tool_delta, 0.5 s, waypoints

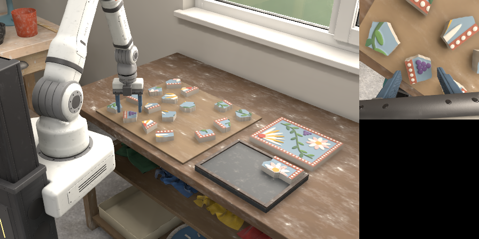R -187 819 1478, 0 100 0, 100 0 0, 70. Base. Camera 873, 0 51 86, 100 -1 0

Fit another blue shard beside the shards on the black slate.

R500500520 B500500500
